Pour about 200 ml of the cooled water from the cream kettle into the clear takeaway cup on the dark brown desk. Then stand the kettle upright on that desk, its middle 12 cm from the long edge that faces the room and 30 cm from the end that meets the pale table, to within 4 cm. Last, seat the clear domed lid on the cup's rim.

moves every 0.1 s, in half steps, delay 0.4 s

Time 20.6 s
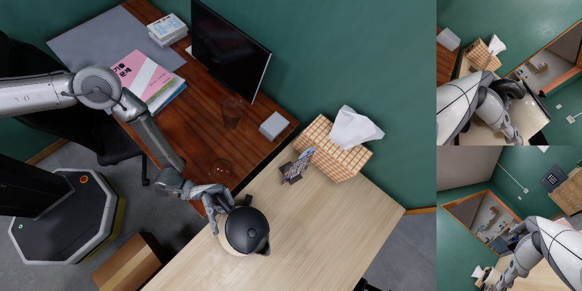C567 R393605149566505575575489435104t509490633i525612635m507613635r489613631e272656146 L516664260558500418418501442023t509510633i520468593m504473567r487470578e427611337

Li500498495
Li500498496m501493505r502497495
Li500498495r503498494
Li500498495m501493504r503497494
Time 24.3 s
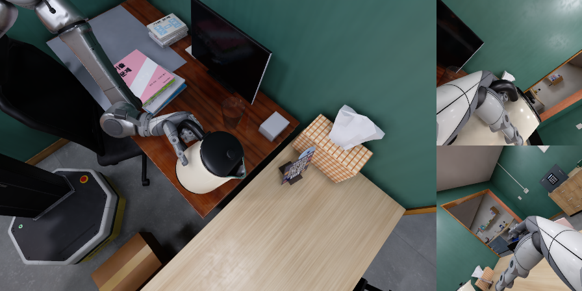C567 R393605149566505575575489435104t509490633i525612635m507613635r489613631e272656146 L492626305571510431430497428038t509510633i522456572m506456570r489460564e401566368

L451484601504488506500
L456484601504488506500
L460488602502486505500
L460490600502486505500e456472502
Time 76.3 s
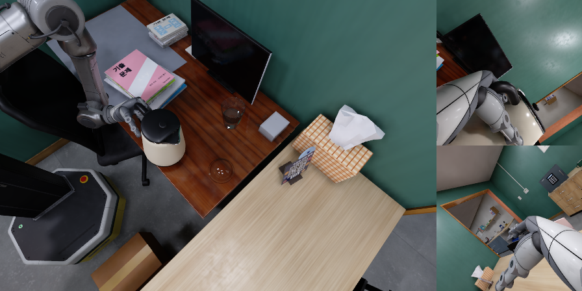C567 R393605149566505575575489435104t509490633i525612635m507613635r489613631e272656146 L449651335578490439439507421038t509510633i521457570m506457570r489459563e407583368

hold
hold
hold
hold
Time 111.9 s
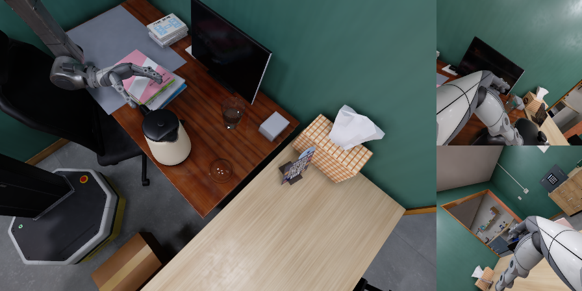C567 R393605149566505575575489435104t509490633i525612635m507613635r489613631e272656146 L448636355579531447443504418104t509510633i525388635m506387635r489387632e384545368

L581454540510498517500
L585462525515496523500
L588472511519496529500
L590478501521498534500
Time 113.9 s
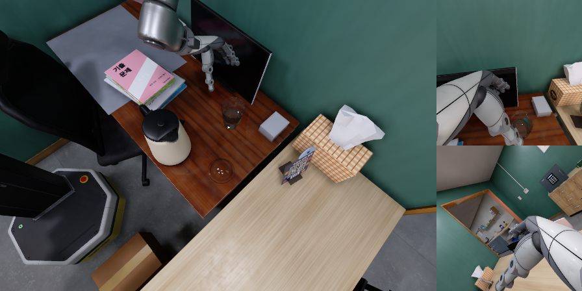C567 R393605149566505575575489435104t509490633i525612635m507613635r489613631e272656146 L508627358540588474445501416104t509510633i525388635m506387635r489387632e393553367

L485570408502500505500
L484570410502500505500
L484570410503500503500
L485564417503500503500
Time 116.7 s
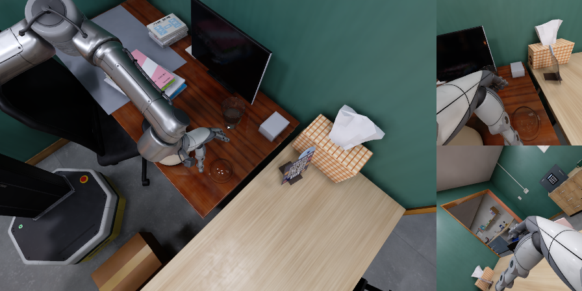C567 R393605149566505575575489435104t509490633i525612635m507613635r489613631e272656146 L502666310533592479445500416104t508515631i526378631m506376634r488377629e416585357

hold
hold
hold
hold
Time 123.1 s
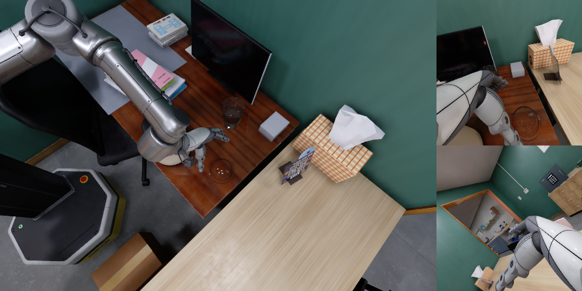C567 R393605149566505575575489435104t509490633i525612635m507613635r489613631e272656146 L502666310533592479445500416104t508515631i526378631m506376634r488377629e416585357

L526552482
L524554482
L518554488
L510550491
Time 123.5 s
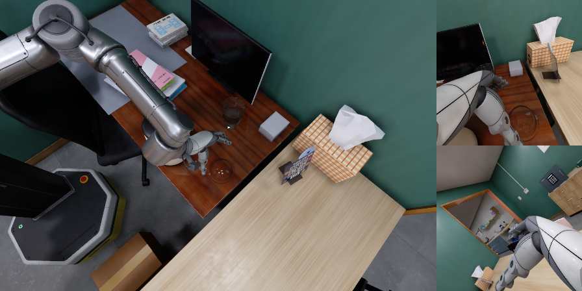C567 R393605149566505575575489435104t509490633i525612635m507613635r489613631e272656146 L505670309533592479445500416104t508515631i526378631m506376634r488377629e418588356

L503544497
L498540499
L497534501
L496530499
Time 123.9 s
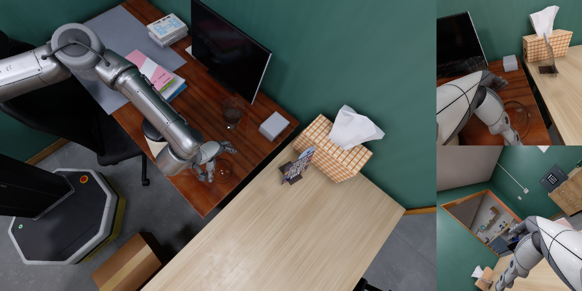C567 R393605149566505575575489435104t509490633i525612635m507613635r489613631e272656146 L510682305533592479445500416104t508515631i526378631m506376634r488377629e422597350

L498520499
L497512501
L497504501
hold
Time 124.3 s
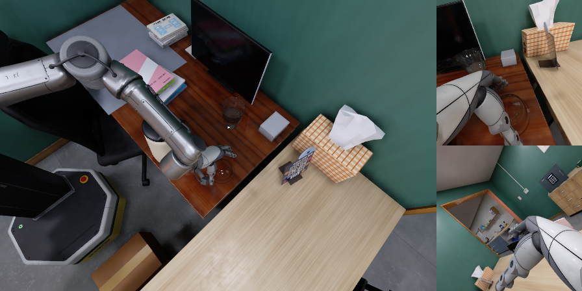C567 R393605149566505575575489435104t509490633i525612635m507613635r489613631e272656146 L510691305533592479445500416104t508515631i526378631m506376634r488377629e423603348

hold
hold
hold
Lt501490503i499512504m500513501r501511503
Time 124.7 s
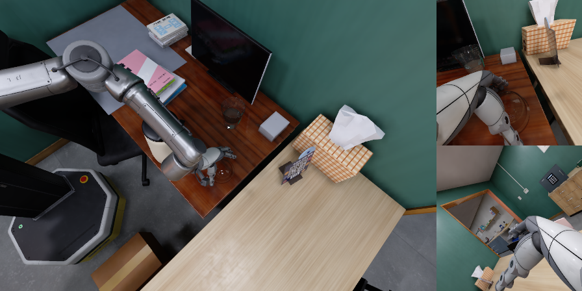C567 R393605149566505575575489435104t509490633i525612635m507613635r489613631e272656146 L510693305533592479445500416104t508515631i526378631m506376634r488377629e423606347

Lt502487503i499515504m500517501r501515503
Lt502486502i499515503m500517501r501515502
Lt502488501i500511501m500512501r500512500
Lt501496500i500510500m501500500r500511500
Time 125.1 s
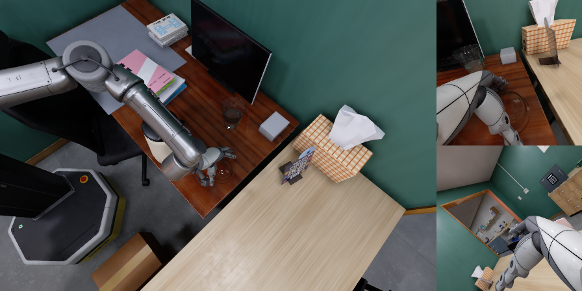C567 R393605149566505575575489435104t509490633i525612635m507613635r489613631e272656146 L510693305533592479445500416104t508515631i526378631m506377634r488378629e423606347

Lt500503500i500511500m500499500r500499500
Lt500499501i500499500m500500499r500501500
Lt500493501i500499500m500502500
Lt500488501i500501500m500503500
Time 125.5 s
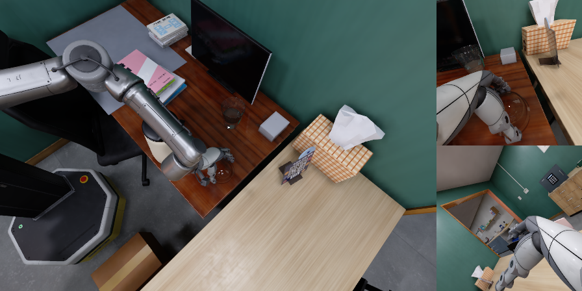C567 R393605149566505575575489435104t509490633i525612635m507613635r489613631e272656146 L510693305533592479445500416089t510501634i525398635m506394636r489396631e423606347

Lt500490501
Lt500491501i500503501m500504501r500503501
Lt500492500m500505500
Lt500492500i500504500
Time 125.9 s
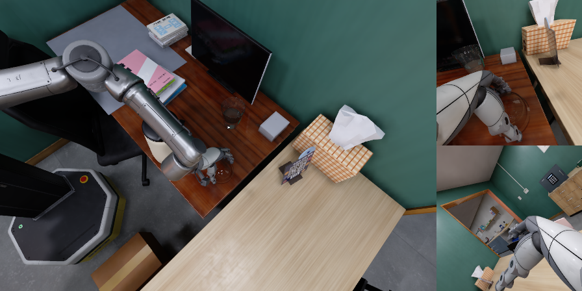C567 R393605149566505575575489435104t509490633i525612635m507613635r489613631e272656146 L510693305533592479445500416087t510501634i525402635m507394635r488396631e423606347

Lt500493500i500503500m500504500r500502500
L498492499t499494501m500502501
L498482499t499494500m500501500r501502500
L497462501t500492500i499504500m500503500
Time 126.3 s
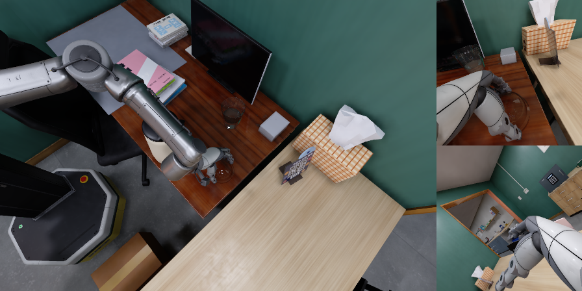C567 R393605149566505575575489435104t509490633i525612635m507613635r489613631e272656146 L510693305533592479445500416085t510500634i525403636m507395635r488396632e423605347

L497442503t499493500i499505500m500504500r500501500
L498420506t499493500i499506500m500505500r500501500
L499404508500498500500t499492500i500506500
L500390511t499492500r500501500
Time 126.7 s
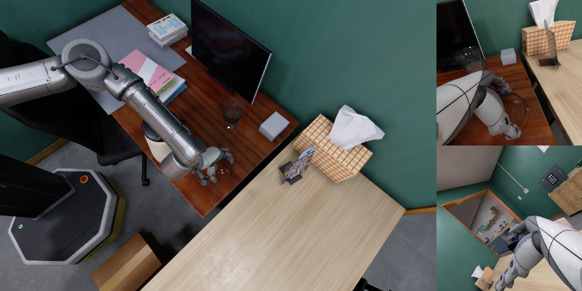C567 R393605149566505575575489435104t509490633i525612635m507613635r489613631e272656146 L510691305533592479445500416080t511497634i525404636m507397635r489397631e423605347

L499386514t499491500m500504500
L501388520t499491500
L502394529t499491500r500501500
L503412546500498500500t499492500
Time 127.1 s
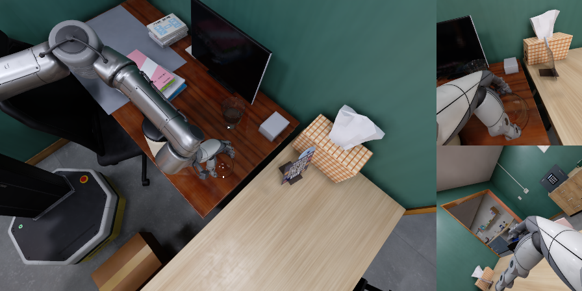C567 R393605149566505575575489435104t509490633i525612635m507613635r489613631e272656146 L510675306533592479446500416078t511496634i525405636m507399635r489398631e422596350

L505430564500496500500t498492500i500505500m500504500
L507452587t498492500r500501500
L509466602500496500500t498491500i500506500m500504500
L510474611t498491500r500501500
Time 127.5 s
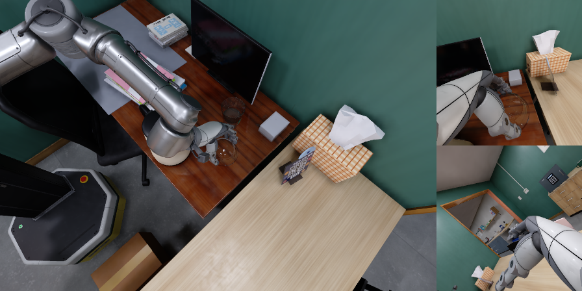C567 R393605149566505575575489435104t509490633i525612635m507613635r489613631e272656146 L511653311533592479446500416077t511495634i525405636m507399635r489399631e417584355

L510478611500496500500t498491500m500504500
L511492610t498491500i499505500r500501500
L510506605500496500500t498491500
L507520591t498491500r500501500
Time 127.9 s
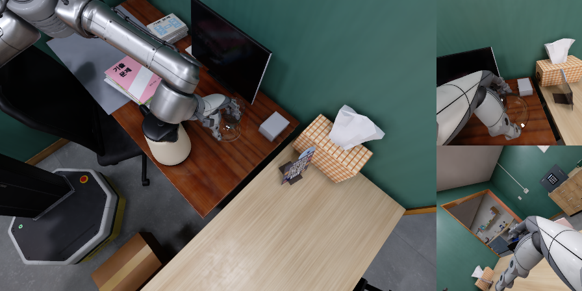C567 R393605149566505575575489435104t509490633i525612635m507613635r489613631e272656146 L513644329534592480449500414076t511495634i525406636m507400635r489400631e411575360

L505528575t498491500
L503526553501498498500t498491500r500501500
L500520532t498491500i500505500
L499510514t498491500r500501500
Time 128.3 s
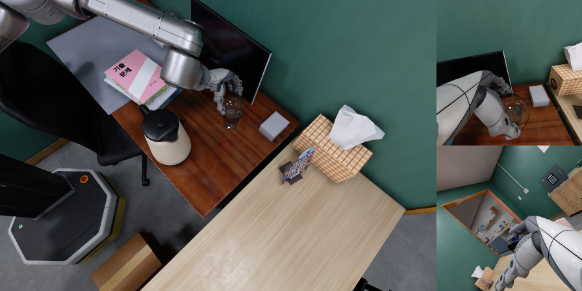C567 R393605149566505575575489435104t509490633i525612635m507613635r489613631e272656146 L516644351534592481451500413076t511495634i525407635m507400636r489400631e407570363

Lt498491500m500504500
Lt497491500r500501500
L496496500t497491500
L498498499t497491500r500501500
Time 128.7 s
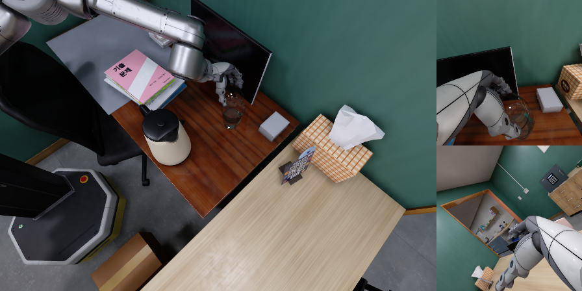C567 R393605149566505575575489435104t509490633i525612635m507613635r489613631e272656146 L517649361534592481451500413075t511495634i525407635m507400636r489401631e407571364

L501504496t497491500
L506510491502500501500t497491500
L509520488506500502500t497491500r500501500
L512528485506500502500t497491500
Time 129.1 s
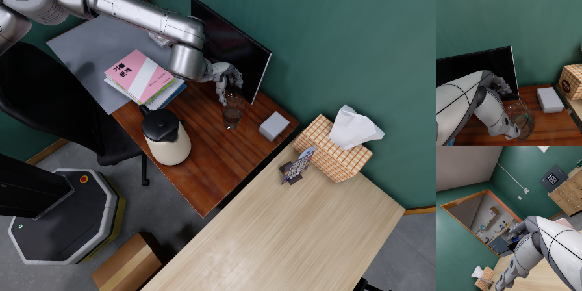C567 R393605149566505575575489435104t509490633i525612635m507613635r489613631e272656146 L517649361534592481451500413075t511495634i525407635m507401636r489401631e407571364

L512532485506500502500t497491500r500502500
L508528490t497491500
L501518496t497491500
L496510499t496491500
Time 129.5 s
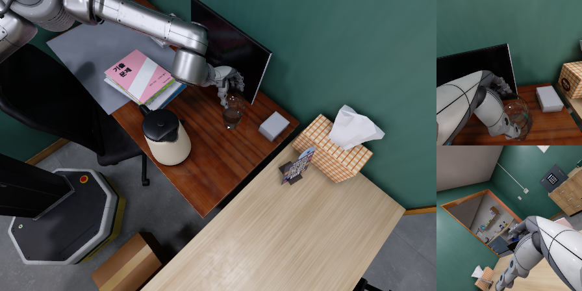C567 R393605149566505575575489435104t509490633i525612635m507613635r489613631e272656146 L519653360533593483451502413074t511495634i525407635m507401636r489402631e409574363

L496502500t496491500m500503499
Lt496491500
Lt496491499
Lt496491500
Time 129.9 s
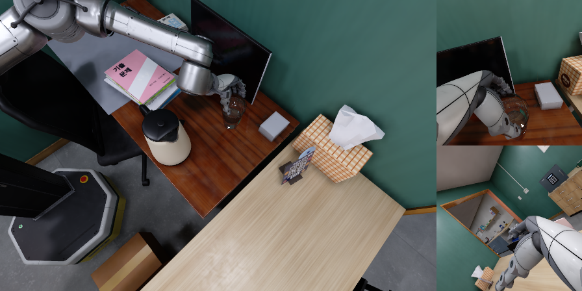C567 R393605149566505575575489435104t509490633i525612635m507613635r489613631e272656146 L521659358532593485451503413074t511495634i525407635m507401636r489402631e412580362

L497498501t496491500
L497500501t496491500
L499502502t496491500
L499504502t496491499
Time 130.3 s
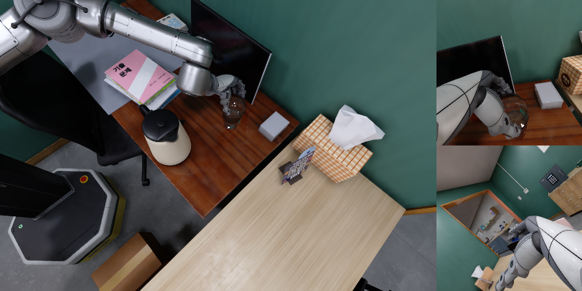C567 R393605149566505575575489435104t509490633i525612635m507613635r489613631e272656146 L520659358533593485451503413074t511494634i525407635m507401635r489402631e412580361

L498504499t496491499i500505500
L496504500t496491500
L496502500t496491500
L497500501t496491500
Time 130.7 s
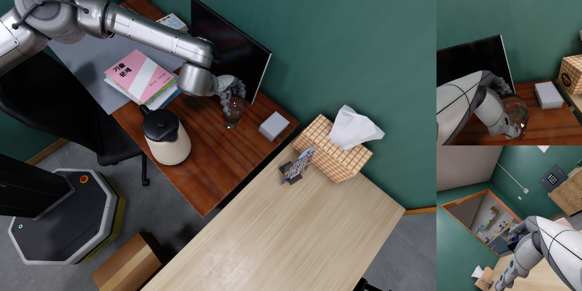C567 R393605149566505575575489435104t509490633i525612635m507613635r489613631e272656146 L521660358532593485451503413074t511494634i525407635m507401635r489402631e412581361

L498500499t496491500
Lt496491500
Lt496491500r501502500
Lt496491500
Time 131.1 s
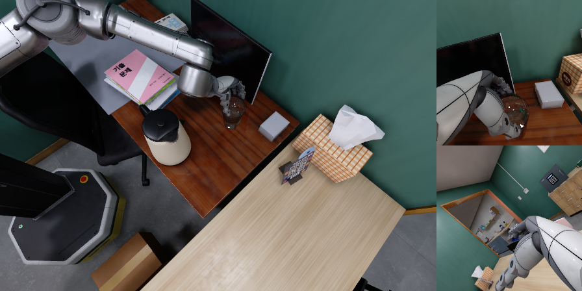C567 R393605149566505575575489435104t509490633i525612635m507613635r489613631e272656146 L521661358533593485451503413074t511494634i526408635m507401635r489402631e412582361

Lt496491500
Lt496491499
Lt496491499
Lt496491499
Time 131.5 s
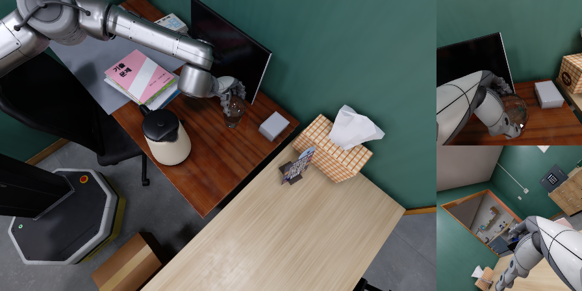C567 R393605149566505575575489435104t509490633i525612635m507613635r489613631e272656146 L521661358532593485451503413074t511494634i526408635m507401635r489402631e413582361

Lt496491500
Lt496491500
Lt496491500
Lt496491500i499504500
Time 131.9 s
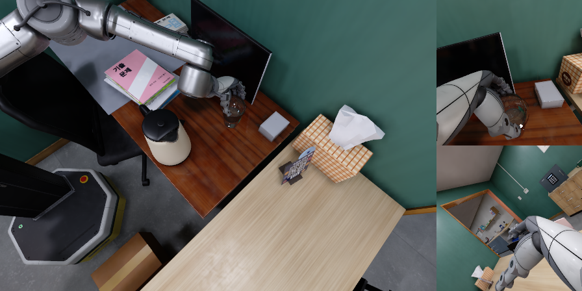C567 R393605149566505575575489435104t509490633i525612635m507613635r489613631e272656146 L521661358532593485451503413073t511494634i526408635m507402635r490403631e413582361

Lt496491500
Lt496491500
Lt496491500
L497498501t496491500
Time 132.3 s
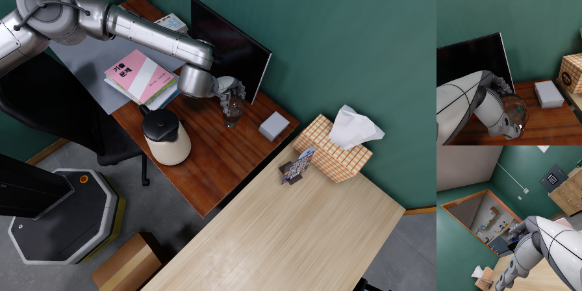C567 R393605149566505575575489435104t509490633i525612635m507613635r489613631e272656146 L521661358532593485451503413073t511494634i526408636m507402635r490403631e413582361

L497494501t496491500
L497490501t496491500
L498488499t496490500i500505500m500504500
Lt496490500
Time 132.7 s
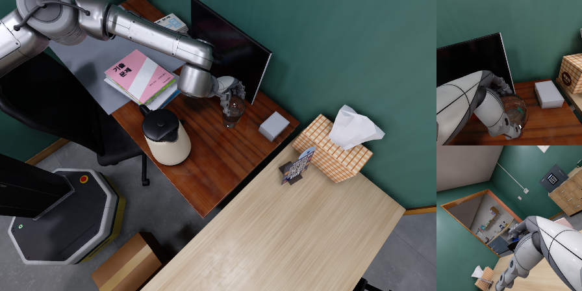C567 R393605149566505575575489435104t509490633i525612635m507613635r489613631e272656146 L521661358532593485451503413073t511494634i525408636m507402635r490403631e413582361

Lt496491499
Lt496491499
Lt496491499
Lt496491500
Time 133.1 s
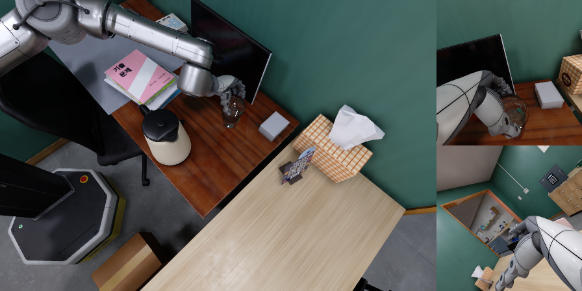C567 R393605149566505575575489435104t509490633i525612635m507613635r489613631e272656146 L521660358532593485451503413072t511493634i525409636m507403635r490403631e412581361

L496496500t496491500
L495496502t496491500
L495496507t496490500
L495496507t496490500
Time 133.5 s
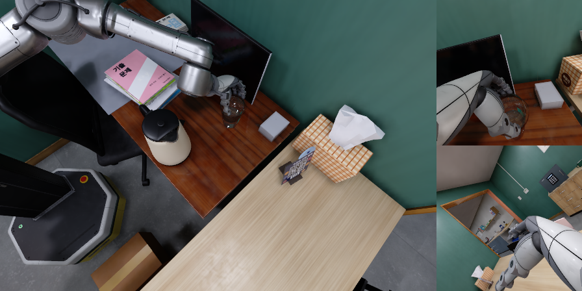C567 R393605149566505575575489435104t509490633i525612635m507613635r489613631e272656146 L521660358533593485451503413072t511493634i526409636m507403635r490403631e412581361

L495496507t496491500
Lt496491499
Lt496491499
Lt496491499
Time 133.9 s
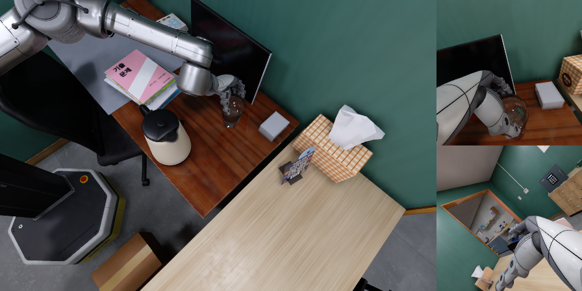C567 R393605149566505575575489435104t509490633i525612635m507613635r489613631e272656146 L520660359533593485451503413071t511493634i526409636m507403635r490403631e412581362

Lt496491500
L496498500501500498500t496491500
L494498498501500496500t496491500
L494498498504500495500t496490500
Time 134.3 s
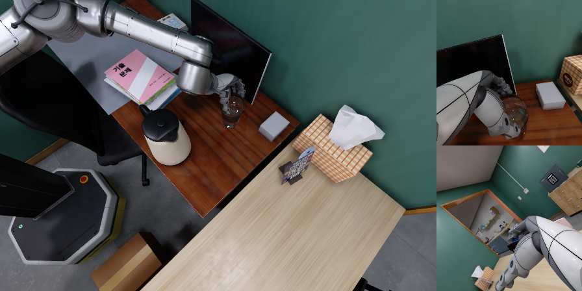C567 R393605149566505575575489435104t509490633i525612635m507613635r489613631e272656146 L520660359533593485451503413072t511493634i526409636m507403635r490403631e412580362

L494498498504500495500t496490500
Lt496491499
L496498500501500498500t496491499
Lt496491499
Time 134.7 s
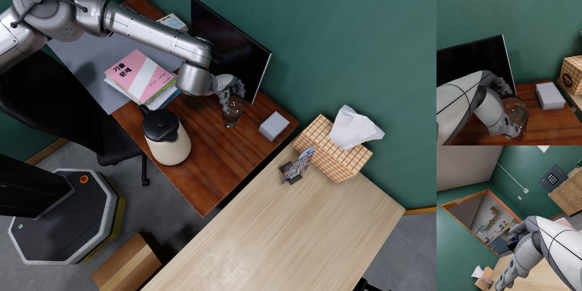C567 R393605149566505575575489435104t509490633i525612635m507613635r489613631e272656146 L520660359534593485451504413072t511493634i526409636m507403635r490403631e412580362

Lt496491500
Lt496491500
Lt497494500i500503500m500502500
Lt500499500i500501500m500501500r500501500
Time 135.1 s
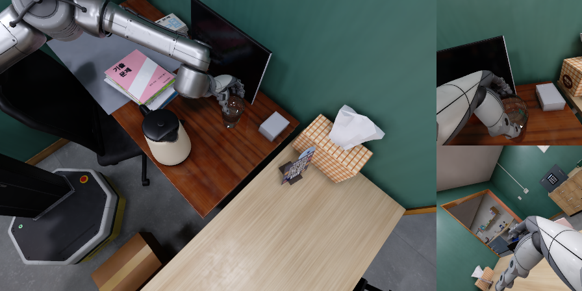C567 R393605149566505575575489435104t509490633i525612635m507613635r489613631e272656146 L520660359536592487451506413072t511493634i526409636m507403635r490403631e411580362

Lt500501500i500499500m500499500r500499500
hold
Li500498500m500498500r500498500
Lt500501500r500498500
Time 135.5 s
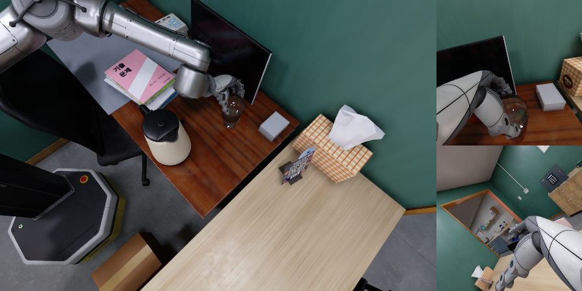C567 R393605149566505575575489435104t509490633i525612635m507613635r489613631e272656146 L520660359536592487451506413072t511494634i526409636m507403635r490403631e411580362

Lt499504500i500496500m500496500r500495500
Lt499507500i500490500m500493500r500493500
Lt499508500i499488500m499491500r499491500
Lt499509500i499488500m499490500r499491500
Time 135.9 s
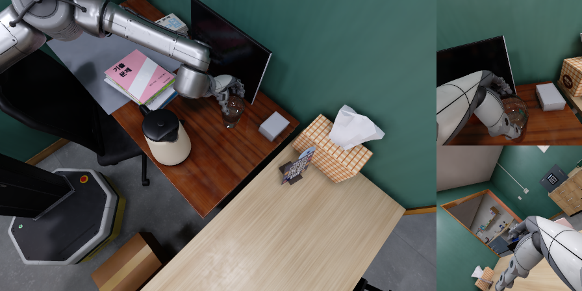C567 R393605149566505575575489435104t509490633i525612635m507613635r489613631e272656146 L520660359536592487451506413075t511495634i526407636m507401635r490402631e411580362

Lt499508499r499493500
Li500495499r500496500
hold
hold
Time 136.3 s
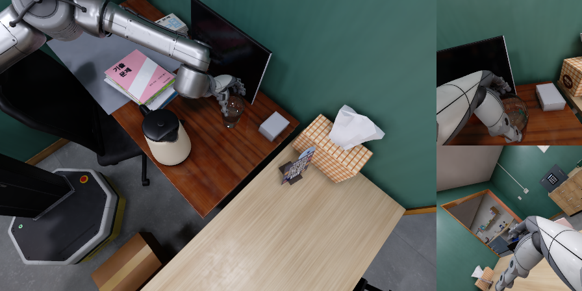C567 R393605149566505575575489435104t509490633i525612635m507613635r489613631e272656146 L520660359536592487451506413094t510504634i525395636m507392635r489393631e411580362

hold
hold
hold
hold
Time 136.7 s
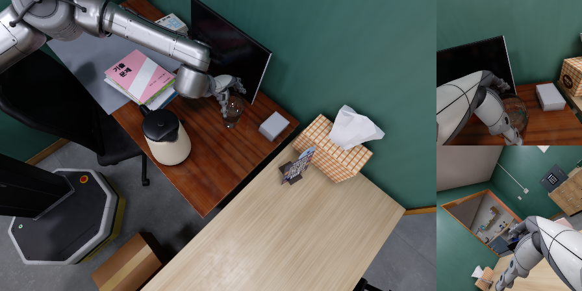C567 R393605149566505575575489435104t509490633i525612635m507613635r489613631e272656146 L520660359536592487451506413104t509510633i525390635m506387635r489387631e411580362

hold
hold
L491496507
L481494516500502500500
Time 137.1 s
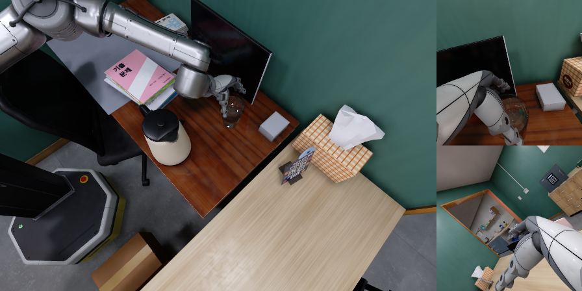C567 R393605149566505575575489435104t509490633i525612635m507613635r489613631e272656146 L520660359536592487451506413104t509510633i525390636m506387635r489387631e411580362

L467492528500504500500
L454494534500506500500
L445500530500508500500
L441508520500510500500
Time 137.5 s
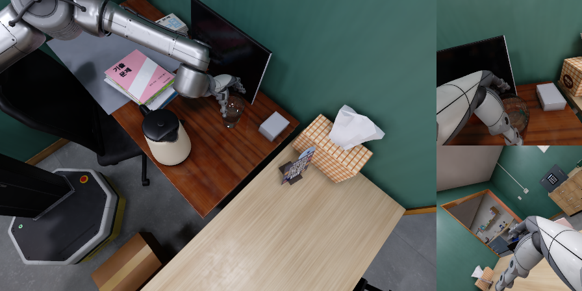C567 R393605149566505575575489435104t509490633i525612635m507613635r489613631e272656146 L519660360536592487451506413104t509510633i525390636m506387635r489387631e411579362

L437514507500512500500
L437518501500512500500
L443518492500512500500
L450518485499510502500
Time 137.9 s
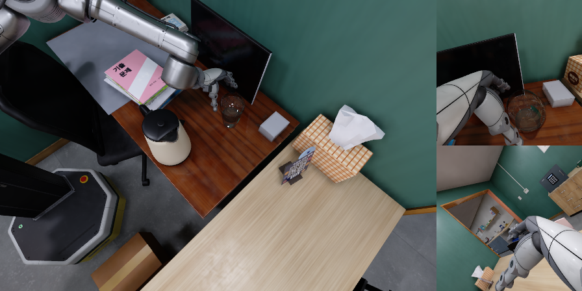C567 R393605149566505575575489435104t509490633i525612635m507613635r489613631e272656146 L510660366535592485447507415104t509510633i525390636m506387635r489387631e406571365

L458518477499510502500
L466518472500508500500
L475516471500508500500
L482512474500506500500
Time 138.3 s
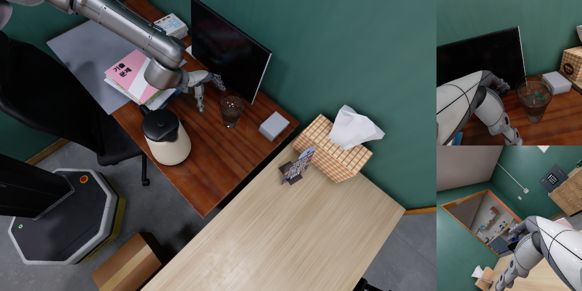C567 R393605149566505575575489435104t509490633i525612635m507613635r489613631e272656146 L498664365534592482440507420104t509510633i525390636m506387635r489387631e402563365

L490506483
L495502490500502500500
hold
L499498497
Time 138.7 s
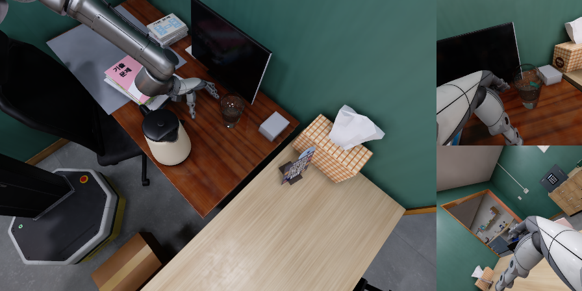C567 R393605149566505575575489435104t509490633i525612635m507613635r489613631e272656146 L492668360533592480436507424104t509510633i525390636m506387635r489387631e401561365

hold
hold
L501498498
L503498497
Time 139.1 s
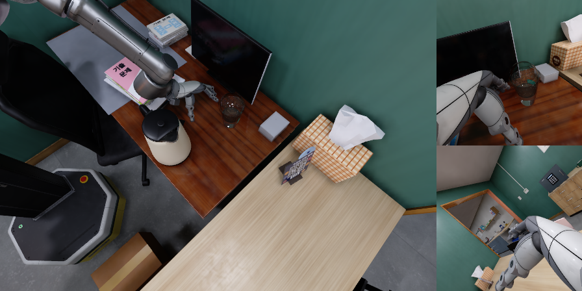C567 R393605149566505575575489435104t509490633i525612635m507613635r489613631e272656146 L492669358533592480435507425104t509510633i525390636m506387635r489387631e401562365

L505496498
L503496499
L501496498
L501498498
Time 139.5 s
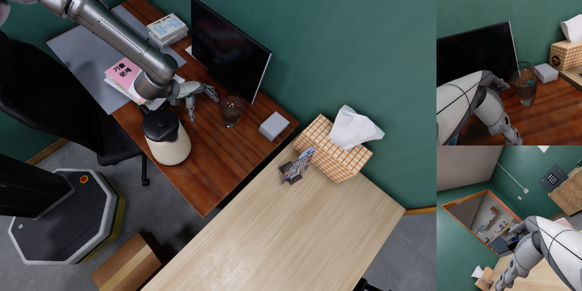C567 R393605149566505575575489435104t509490633i525612635m507613635r489613631e272656146 L492669358533592480434507425104t509510633i525390636m506387635r489387631e401562365

L503498497
Li500497499
hold
hold
